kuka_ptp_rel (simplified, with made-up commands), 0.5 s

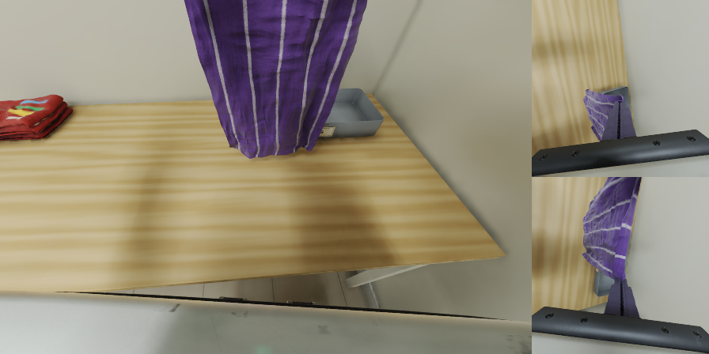R joints 129 31 -80 90 93 -97 -37, 521 -127 421, 61 8 -79, 78 10 62, 2. L joints 136 26 -86 91 95 -102 -19, 490 117 422, 62 8 -78, 78 10 62, 1. Torso joints 274. Base. Head 3 53. Camera 144 4 435, 60 3 -80, 5 -100 0

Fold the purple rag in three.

R: PTP_REL {A1 0.23, A2 -0.04, A3 0.24, A4 -0.25, A5 -0.62, A6 0.33, A7 -0.19}
R: GRIP(0.0)
L: PTP_REL {A1 0.23, A2 0.16, A3 0.22, A4 -0.03, A5 -0.76, A6 0.28, A7 -0.21}
L: GRIP(0.0)
